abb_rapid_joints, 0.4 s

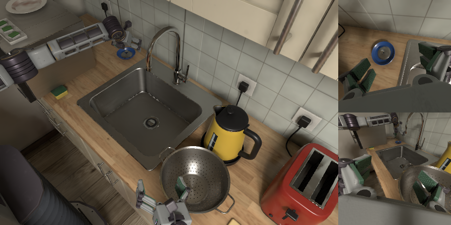R joints -3 34 40 118 -72 93 -28, 456 -387 385, 45 84 -30, 79 -53 -30, 110. L joints 84 12 -67 31 -138 70 48, 903 284 296, 51 28 -81, 48 -88 0, 112. Torso joints 354. Camera 282 -586 1061, 45 42 -79, 69 -73 1
T_ROB_R: MoveAbsJ [-2.8,34.3,40.0,117.6,-72.2,92.9,-28.4], vmax, fine, tool0;
T_ROB_R: g_MoveTo 109.5;
T_ROB_L: MoveAbsJ [83.6,12.5,-66.9,31.1,-138.0,70.4,48.1], vmax, fine, tool0;
T_ROB_L: g_MoveTo 111.7;
Set_torso [353.9];

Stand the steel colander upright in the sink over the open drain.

T_ROB_R: MoveAbsJ [3.2,50.3,26.8,116.3,-78.7,96.6,-27.0], vmax, fine, tool0;
T_ROB_R: g_MoveTo 46.1;
T_ROB_L: MoveAbsJ [83.6,12.7,-66.9,31.4,-138.0,70.5,48.2], vmax, fine, tool0;
